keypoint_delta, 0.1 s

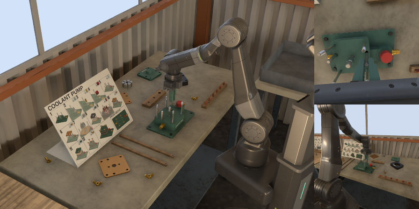R 91 1048 1638, 0 100 0, 52 0 86, 9. Base. Camera 1169, 1 55 83, 100 -1 0

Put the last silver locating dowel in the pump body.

R501515501502499506494500492 B500500500
